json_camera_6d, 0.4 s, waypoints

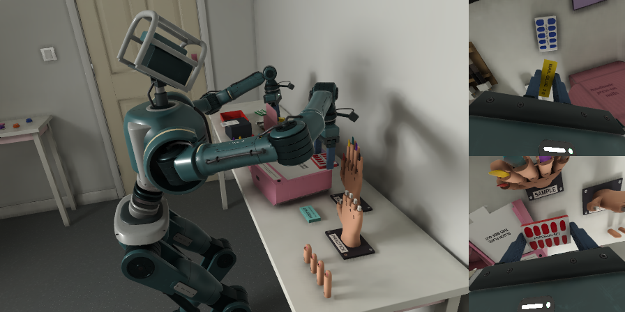R 278 9 1078, 9 91 41, 16 40 -90, 84. L 199 -178 1611, 20 92 33, -32 38 -87, 23. Base. Camera 662, -9 -90 -42
{"right": {"position": [0.278, 0.009, 1.078], "rotation": [0.983, -0.149, 0.111, 0.162, 0.396, -0.904], "gripper": 0.084}, "left": {"position": [0.199, -0.178, 1.611], "rotation": [0.926, -0.068, -0.371, -0.319, 0.383, -0.867], "gripper": 0.023}, "base": [0.000, 0.000, 0.000]}

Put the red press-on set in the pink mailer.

{"right": {"position": [0.278, 0.009, 1.106], "rotation": [0.976, -0.164, 0.142, 0.197, 0.395, -0.897], "gripper": 0.081}, "left": {"position": [0.198, -0.178, 1.610], "rotation": [0.926, -0.068, -0.371, -0.320, 0.382, -0.867], "gripper": 0.020}, "base": [0.000, 0.000, 0.000]}
